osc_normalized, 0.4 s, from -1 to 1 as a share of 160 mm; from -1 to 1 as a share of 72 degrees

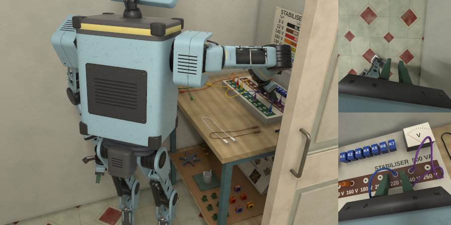R 505 -543 882, 34 -44 -83, -78 -62 1, 30. L 34 288 474, -15 21 -97, 88 47 -4, 20. Base. Camera -1054 -537 1682, 80 30 -52, 34 -94 -2

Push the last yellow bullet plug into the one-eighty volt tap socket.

[-0.062, 0.098, 0.258, 0.003, 0.001, -0.003, 0.46, 0.000, 0.000, 0.000, 0.000, 0.000, 0.000, 0.63, 0.000, 0.000, 0.000]
